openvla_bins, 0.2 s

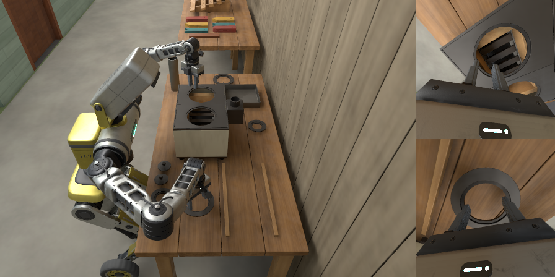R -45 256 1204, 0 74 68, -70 48 -52, 71. L -74 -271 1485, 1 74 68, 74 45 -50, 30. Base. Camera 1065, -1 -73 -68

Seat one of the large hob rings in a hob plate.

128 126 127 128 128 128 173 128 128 128 128 128 128 69 128 128 128
